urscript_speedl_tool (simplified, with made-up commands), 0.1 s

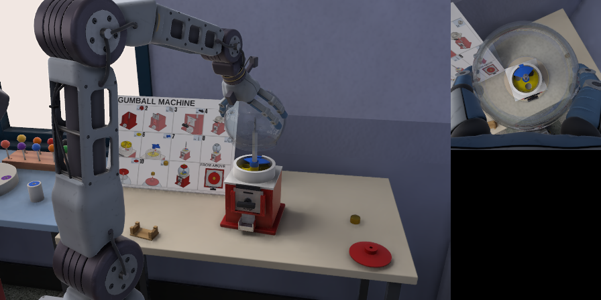R 69 405 1127, 33 83 45, 81 -1 -58, 126, tips 19 -83 140, 18 83 140, -18 84 140, -18 -84 139. Base. Camera 728, -1 41 91, 100 1 0

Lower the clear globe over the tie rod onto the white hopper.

speedl(in_tool([-0.072, -0.002, 0.109, 0.00, 0.00, 0.00]), a=5)
rq_move(0)
set_thumb([0.000, 0.000, 0.000])
set_index([0.005, -0.012, -0.005])
set_middle([0.000, 0.000, 0.000])
set_ring([0.000, 0.000, 0.000])
set_base([0.000, 0.000, 0.00])
